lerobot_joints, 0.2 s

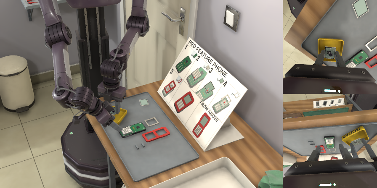R joints 40 -8 21 35 -65 -76 -47, 568 -28 76, -10 57 -82, -98 -18 0, 63. L joints 11 -6 -31 79 -7 -92 -3, 449 -12 48, 0 0 -100, 66 75 0, 35. Torso joints 855. Camera 1655 -235 1083, -76 22 -61, 27 96 0
{"right_j1.pos": 40.0, "right_j2.pos": -8.5, "right_j3.pos": 21.4, "right_j4.pos": 34.9, "right_j5.pos": -64.8, "right_j6.pos": -75.7, "right_j7.pos": -47.1, "right_grip.pos": 57, "left_j1.pos": 10.6, "left_j2.pos": -6.4, "left_j3.pos": -30.7, "left_j4.pos": 79.4, "left_j5.pos": -6.7, "left_j6.pos": -91.7, "left_j7.pos": -3.1, "left_grip.pos": 32, "t1.pos": 855.5}

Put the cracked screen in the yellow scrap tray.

{"right_j1.pos": 39.8, "right_j2.pos": -8.6, "right_j3.pos": 21.5, "right_j4.pos": 35.4, "right_j5.pos": -65.2, "right_j6.pos": -75.9, "right_j7.pos": -46.7, "right_grip.pos": 57, "left_j1.pos": 10.6, "left_j2.pos": -6.4, "left_j3.pos": -30.7, "left_j4.pos": 79.4, "left_j5.pos": -6.7, "left_j6.pos": -91.7, "left_j7.pos": -3.1, "left_grip.pos": 29, "t1.pos": 855.5}
